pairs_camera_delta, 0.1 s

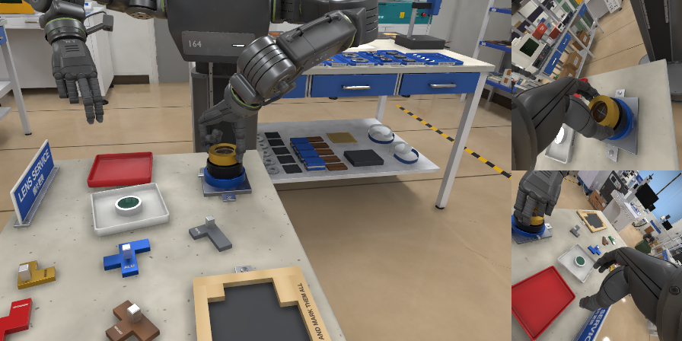R -287 -106 673, -3 88 47, 49 42 -76, 58, tips 13 4 105, 20 74 106, 5 75 105, -8 34 55, -18 33 50. L -60 -37 728, -4 88 47, 79 32 -52, 54, tips 13 -4 105, 20 -71 106, 5 -71 106, -8 -34 55, -18 -33 50. Base. Camera 381, 3 -88 -47

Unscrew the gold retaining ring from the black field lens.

R: position x=+0 y=+0 z=+0 grip=+1 thumb thumb_x=+0 thumb_y=+0 thumb_z=+0 index index_x=+0 index_y=+0 index_z=+0 middle middle_x=+0 middle_y=+0 middle_z=+0 ring ring_x=+0 ring_y=+0 ring_z=+0 little little_x=+0 little_y=+0 little_z=+0 | L: position x=+0 y=+0 z=-1 rotation rx=+0.0 ry=-10.5 rz=-5.9 grip=-14 thumb thumb_x=+0 thumb_y=-14 thumb_z=-1 index index_x=+0 index_y=+2 index_z=-1 middle middle_x=+0 middle_y=+6 middle_z=-2 ring ring_x=+0 ring_y=+0 ring_z=-2 little little_x=+0 little_y=+0 little_z=-1 | base forward=+0 left=+0 turn_left=+0.0
